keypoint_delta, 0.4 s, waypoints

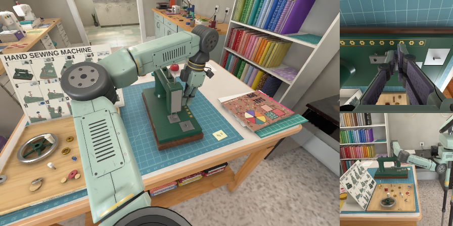R 68 375 477, -16 99 -5, 30 0 -95, 4. Base. Head -17 43. Camera 481, 0 68 73, 100 0 0

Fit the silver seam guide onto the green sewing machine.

R498503503500499496497499504 B500500500
